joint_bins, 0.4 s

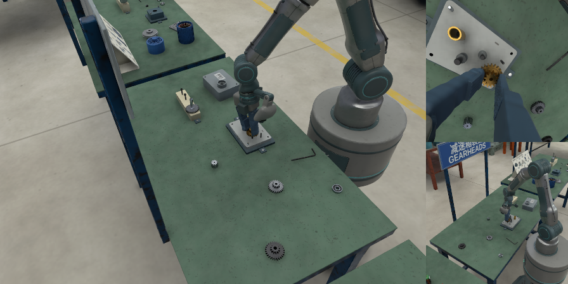R joints 38 19 125 12 43 -45, 365 -214 893, 0 17 -99, 3 98 17, 24. Torso joints 119. Base. Camera 1029 326 1717, -46 -53 -72, -71 70 -6

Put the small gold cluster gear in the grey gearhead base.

128 133 130 130 121 126 44 128 128 128 128
